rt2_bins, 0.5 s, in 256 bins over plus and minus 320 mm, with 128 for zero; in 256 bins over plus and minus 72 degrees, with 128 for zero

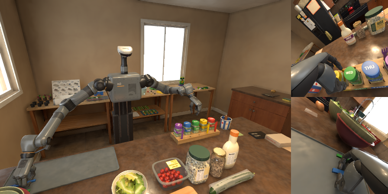R 519 -660 4, 1 1 -100, 95 -30 0, 2, tips 17 32 107, 25 56 108, 6 44 74, -13 40 65. L 429 512 198, 1 0 -100, -94 -33 -1, 21, tips 16 -21 123, 26 -72 125, 6 -43 74, -13 -40 67. Base. Camera 1289 -293 701, -88 35 -32, 37 93 1

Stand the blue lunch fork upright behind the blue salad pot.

0 128 128 132 128 128 128 255 128 129 128 128 127 128 128 128 127 128 128 127 137 94 133 128 128 115 201 128 128 128 128 128 128 128 128 128 128 128 128 128 128 128
